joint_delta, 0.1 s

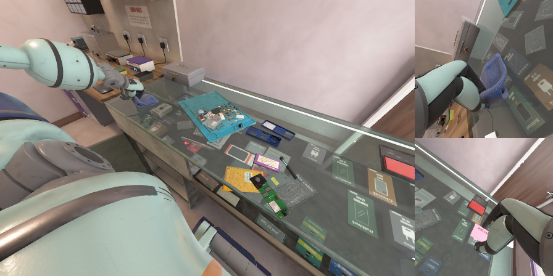R joints 106 81 -75 130 84 -88 49, 429 -331 214, -2 0 -100, 100 0 -2, 21, tips 15 21 125, 15 72 126, 6 43 74, -10 41 66. L joints 21 112 -52 96 63 -22 14, 405 738 38, 0 52 -85, -100 0 0, 1, tips 9 -34 124, 17 -53 124, 6 -45 62, -10 -43 56. Torso joints 317. Camera 111 49 413, 55 42 -72, 60 -80 -1

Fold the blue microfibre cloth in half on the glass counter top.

R500500500500500500500501t500500500i500500500m500500500r500500500 L510506474510474511526499t507482494i502512495m500500500r500500500
